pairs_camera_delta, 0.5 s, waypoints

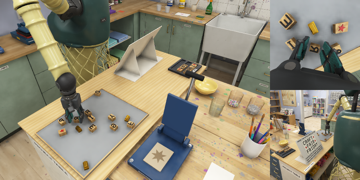R -308 144 984, 0 78 62, -100 -1 1, 46. Base. Camera 770, 0 -79 -62

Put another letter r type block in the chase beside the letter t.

position x=+0 y=+8 z=+6 rotation rx=-0.1 ry=+0.1 rz=-0.1 | base forward=+0 left=+0 turn_left=+0.0
